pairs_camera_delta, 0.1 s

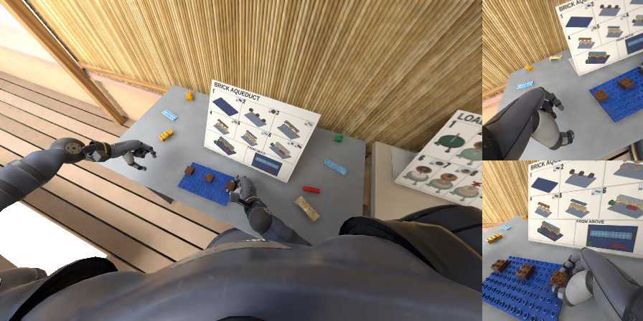R -40 106 657, -65 13 75, 37 -81 46, 14, tips 18 27 124, 17 68 125, 6 45 62, -10 43 56, -22 41 51. L -366 4 635, 30 58 76, -39 80 -45, 28, tips 15 -17 124, 15 -77 125, 6 -43 74, -9 -40 66, -21 -39 60. Base. Head -8 60. Camera 1385, 0 -50 -87

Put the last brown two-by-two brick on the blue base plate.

R: position x=-1 y=-1 z=-2 rotation rx=-0.7 ry=+0.5 rz=-0.2 grip=-13 thumb thumb_x=+0 thumb_y=-1 thumb_z=+0 index index_x=+0 index_y=+1 index_z=+0 middle middle_x=+0 middle_y=+0 middle_z=+0 ring ring_x=-1 ring_y=+0 ring_z=+0 little little_x=+1 little_y=-1 little_z=+1 | L: position x=+0 y=-1 z=+1 rotation rx=-0.1 ry=+0.0 rz=+0.0 grip=+1 thumb thumb_x=+0 thumb_y=+0 thumb_z=+0 index index_x=+0 index_y=+0 index_z=+0 middle middle_x=+0 middle_y=+0 middle_z=+0 ring ring_x=+0 ring_y=+0 ring_z=+0 little little_x=+1 little_y=+0 little_z=+0 | base forward=+0 left=+0 turn_left=+0.0 | head pan=+0.0 tilt=-0.1
